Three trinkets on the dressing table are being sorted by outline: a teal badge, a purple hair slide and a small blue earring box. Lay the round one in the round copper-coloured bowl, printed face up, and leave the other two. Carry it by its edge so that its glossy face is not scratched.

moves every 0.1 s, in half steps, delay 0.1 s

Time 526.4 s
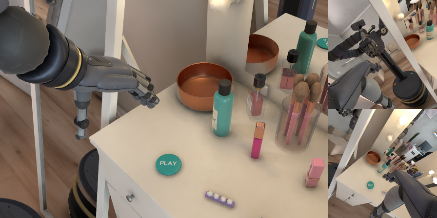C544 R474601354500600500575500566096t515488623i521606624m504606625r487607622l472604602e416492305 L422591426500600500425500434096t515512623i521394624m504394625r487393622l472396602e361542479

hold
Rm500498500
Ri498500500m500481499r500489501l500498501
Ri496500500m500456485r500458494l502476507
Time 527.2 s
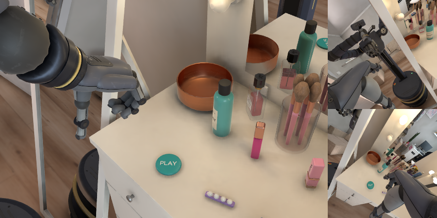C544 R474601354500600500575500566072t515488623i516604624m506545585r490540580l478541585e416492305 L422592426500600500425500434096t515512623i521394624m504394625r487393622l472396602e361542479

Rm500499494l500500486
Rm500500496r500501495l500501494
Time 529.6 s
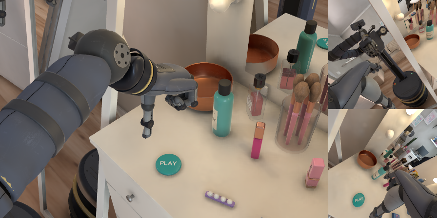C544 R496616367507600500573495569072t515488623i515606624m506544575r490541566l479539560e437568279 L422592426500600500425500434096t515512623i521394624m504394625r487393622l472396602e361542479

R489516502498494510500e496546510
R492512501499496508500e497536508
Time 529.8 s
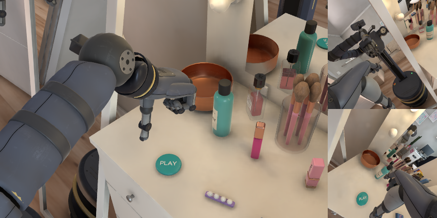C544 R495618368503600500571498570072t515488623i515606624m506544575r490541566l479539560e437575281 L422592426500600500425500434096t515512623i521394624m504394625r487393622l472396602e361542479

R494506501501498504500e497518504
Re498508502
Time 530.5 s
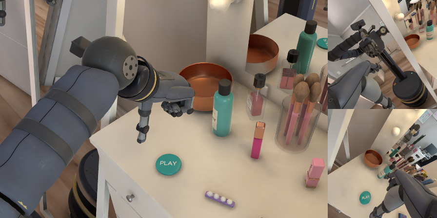C544 R494620368500600500570500571072t515488623i515606624m506544575r490541566l479539560e436580282 L422592426500600500425500434096t515512623i521394624m504394625r487393622l472396602e361542479

R500546500t500513501i500488501
R500546500498498500500t500513499i500485496
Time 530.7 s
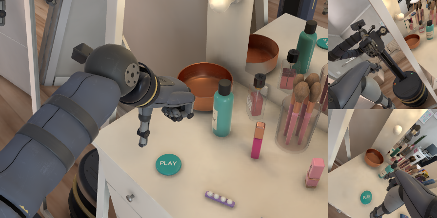C544 R494625368500600500569500572063t515494624i515600625m506544575r490541566l479539560e435584282 L422592426500600500425500434096t515512623i521394624m504394625r487393622l472396602e361542479

R500544502t500511494i500488492
R500544502500498500500t500508492
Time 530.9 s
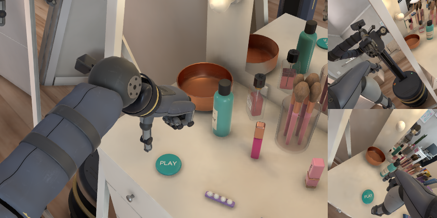C544 R494630368500600499569501573048t515503624i515588623m506544575r490541566l479539560e435586283 L422592426500600500425500434096t515512623i521394624m504394625r487393622l472396602e361542479

R500544500500496500500t500504494i500497494
R498544500t500502495i500499498
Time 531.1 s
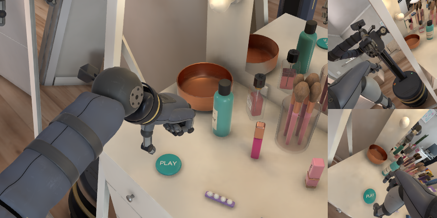C544 R494634368500600500568500573041t515508619i516585618m506544575r490541566l479539560e435587283 L422592426500600500425500434096t515512623i521394624m504394625r487393622l472396602e361542479

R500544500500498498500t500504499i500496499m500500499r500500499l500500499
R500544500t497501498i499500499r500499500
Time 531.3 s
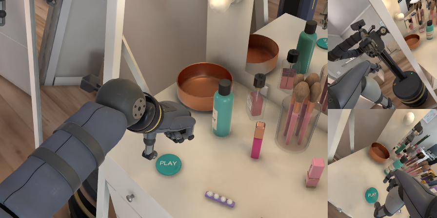C544 R494639368500600499567501574039t515509616i516583616m506544575r490541566l479539560e434590283 L422592426500600500425500434096t515512623i521394624m504394625r487393622l472396602e361542479

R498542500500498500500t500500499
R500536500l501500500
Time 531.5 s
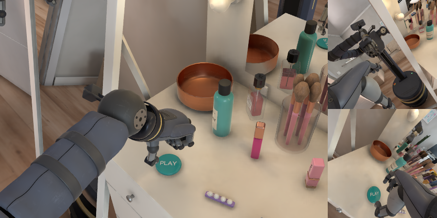C544 R494644368500600500567500574036t515511615i515582616m506544574r490540566l478539559e433592284 L422592426500600500425500434096t515512623i521394624m504394625r487393622l472396602e361542479

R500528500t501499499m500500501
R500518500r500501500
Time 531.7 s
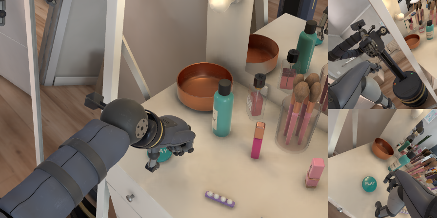C544 R494648368500600500566500575038t515511615i515583615m506544574r490540566l479539559e432594285 L422592426500600500425500434096t515512623i521394624m504394625r487393622l472396602e361542479

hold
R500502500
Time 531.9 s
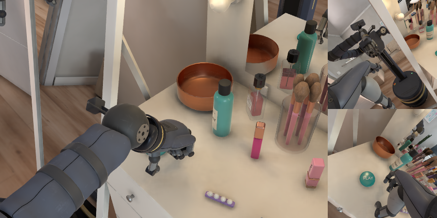C544 R494651368500600499566500575038t515510614i515583615m506544575r490540566l479539559e432595285 L422592426500600500425500434096t515512623i521394624m504394625r487393622l472396602e361542479

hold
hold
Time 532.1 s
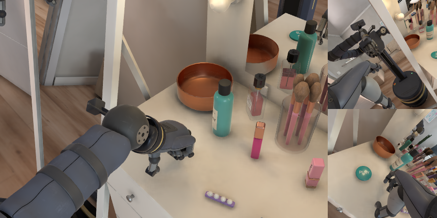C544 R494651368500600500566500575038t515510614i515583615m506544575r490540566l479539559e432595285 L422592426500600500425500434096t515512623i521394624m504394625r487393622l472396602e361542479

R492490513
R485482526
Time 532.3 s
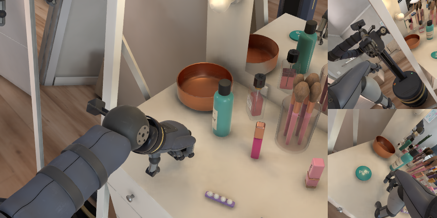C544 R494651368500600500566500575038t515510614i515583615m506544575r490540566l479539559e432595285 L422592426500600500425500434096t515512623i521394624m504394625r487393622l472396602e361542479

R477480541
R469480554
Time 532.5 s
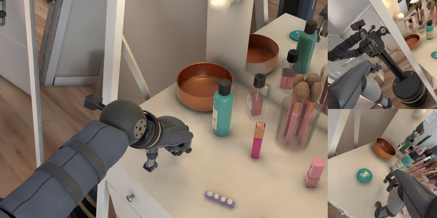C544 R493649370500600500566500575038t515510614i515583615m506544575r490540566l479539559e432596286 L422592426500600500425500434096t515512623i521394624m504394625r487393622l472396602e361542479

R465488561
R468498559
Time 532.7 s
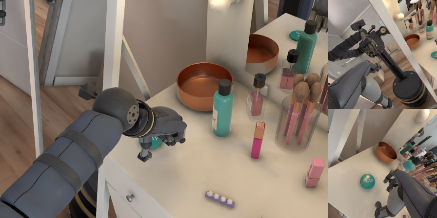C544 R489647376500600500566500575038t515510614i515583615m506544575r490540566l479539559e433599289 L422592426500600500425500434096t515512623i521394624m504394625r487393622l472396602e361542479

R474508548
R480516533
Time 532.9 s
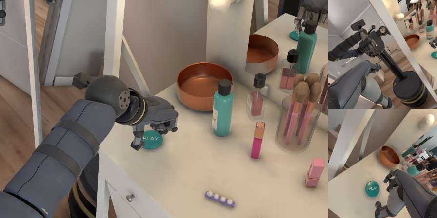C544 R486646383500600500566500575038t515510614i515583615m506544575r490540566l479539559e434603293 L422592426500600500425500434096t515512623i521394624m504394625r487393622l472396602e361542479

R489518518502500500500
R495516507
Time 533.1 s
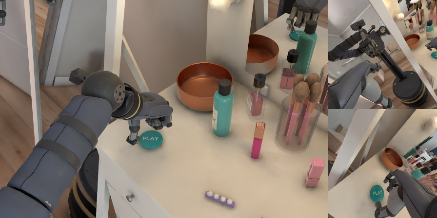C544 R483649387500600500566500575038t515510614i515583615m506544575r490540566l479539559e433606297 L422592426500600500425500434096t515512623i521394624m504394625r487393622l472396602e361542479

R498510502
hold
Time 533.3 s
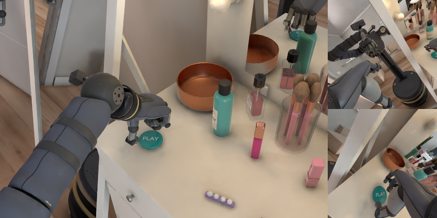C544 R483650388500600500566500575038t515510614i515583615m506544575r490540566l479539559e433607297 L422592426500600500425500434096t515512623i521394624m504394625r487393622l472396602e361542479

R500500500
hold
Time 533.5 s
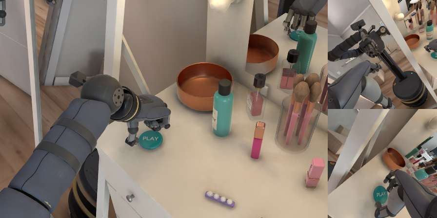C544 R483650388500600500566500575038t515510614i515583615m506544575r490540566l479539559e433607297 L422592426500600500425500434096t515512623i521394624m504394625r487393622l472396602e361542479

hold
R505500495
R508500491
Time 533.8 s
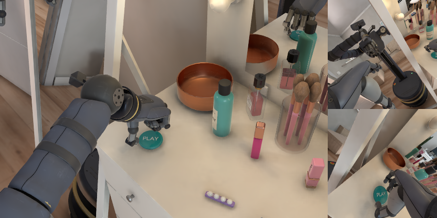C544 R483650388500600500566500575038t515510614i515583615m506544575r490540566l479539559e433607297 L422592426500600500425500434096t515512623i521394624m504394625r487393622l472396602e361542479

R508500491
R505500493
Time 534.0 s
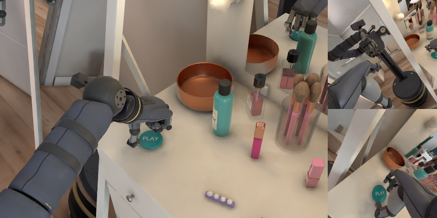C544 R484651387500600500566500575038t515510614i515583615m506544575r490540566l479539559e433606296 L422592426500600500425500434096t515512623i521394624m504394625r487393622l472396602e361542479

R503500496
hold
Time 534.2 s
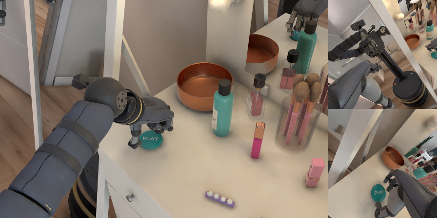C544 R484651386500600500566500575038t515510614i515583615m506544575r490540566l479539559e433606296 L422592426500600500425500434096t515512623i521394624m504394625r487393622l472396602e361542479

hold
R500502500
R500506498
R500510498
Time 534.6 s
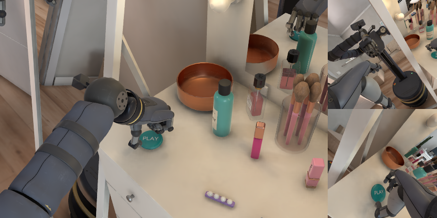C544 R484651386500600500566500575038t515510614i515583615m506544575r490540566l479539559e433606296 L422592426500600500425500434096t515512623i521394624m504394625r487393622l472396602e361542479

R500512498
R500512498
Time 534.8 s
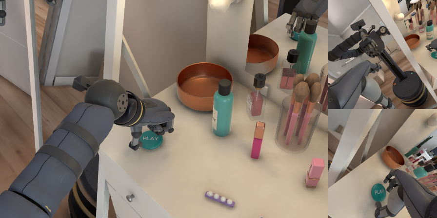C544 R485652386500600500566500575038t515510614i515583615m506544575r490540566l479539559e433606296 L422592426500600500425500434096t515512623i521394624m504394625r487393622l472396602e361542479

R500512500
R500512500
